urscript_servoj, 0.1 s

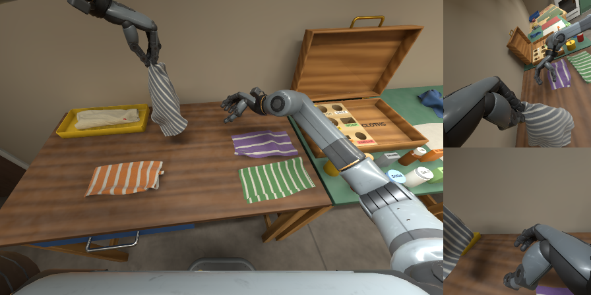R joints 33 39 -26 89 -109 47 -142, 619 -16 995, -5 75 -66, 100 6 0, 59, tips 17 9 123, 27 84 124, 6 85 124, -16 85 121. L joints 107 81 -88 98 125 -58 -18, 611 198 1193, 3 -2 -100, -59 80 -3, 0, tips 16 -34 124, 24 -50 125, 6 -50 126, -13 -48 121. Torso joints 668. Base. Head 0 52. Camera 125 0 1416, 62 0 -79, 0 -100 0
servoj([0.5831, 0.6800, -0.4620, 1.5560, -1.9074, 0.8271, -2.4842]) # right
rq_move(97) # right
set_thumb([0.017, 0.009, 0.123]) # right
set_index([0.027, 0.084, 0.124]) # right
set_middle([0.006, 0.085, 0.124]) # right
set_ring([-0.016, 0.085, 0.121]) # right
servoj([1.8617, 1.4175, -1.5364, 1.7168, 2.1731, -1.0048, -0.3166]) # left
rq_move(255) # left
set_thumb([0.016, -0.034, 0.124]) # left
set_index([0.024, -0.050, 0.125]) # left
set_middle([0.006, -0.050, 0.126]) # left
set_ring([-0.013, -0.048, 0.121]) # left
set_torso([0.668])
set_base([0.000, 0.000, 0.0000])
set_head([0.0022, 0.9074])

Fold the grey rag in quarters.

servoj([0.5390, 0.6152, -0.4465, 1.5253, -1.7992, 0.7655, -2.5748]) # right
rq_move(96) # right
set_thumb([0.017, 0.008, 0.123]) # right
servoj([1.8376, 1.4089, -1.4793, 1.6581, 2.2698, -1.1160, -0.4862]) # left
set_thumb([0.020, -0.066, 0.110]) # left
set_index([0.023, -0.031, 0.116]) # left
set_middle([0.006, -0.039, 0.120]) # left
set_ring([-0.012, -0.048, 0.121]) # left
set_base([0.000, 0.000, 0.0003])
set_head([0.0044, 0.9065])
